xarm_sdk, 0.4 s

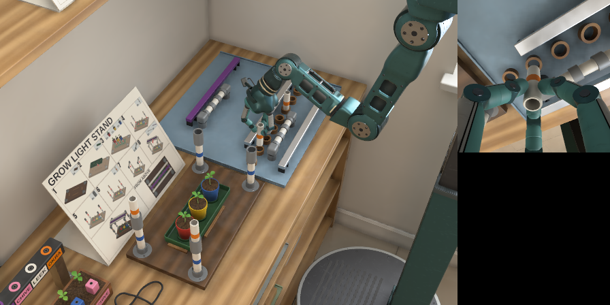R 465 5 115, 0 0 -100, -86 -51 0, 15, tips 0 -16 152, 13 7 152, -15 8 152. Base. Camera -64 1197 1327, 33 -62 -71, -88 -47 0
arm.set_servo_cartesian([465.4, 4.5, 114.7, 179.9, 0.0, -59.5])
arm.set_gripper_position(87)
arm.move_thumb(0.0, -16.1, 151.6)
arm.move_index(12.6, 7.3, 151.7)
arm.move_middle(-14.7, 8.5, 151.8)
base.move(0.0, 0.0, 0.0)

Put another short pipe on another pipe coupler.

arm.set_servo_cartesian([483.4, 19.3, 160.4, 180.0, 0.0, -57.8])
arm.set_gripper_position(4)
arm.move_thumb(0.0, -2.6, 144.8)
arm.move_index(-4.7, -2.8, 140.9)
arm.move_middle(3.3, -1.9, 140.8)
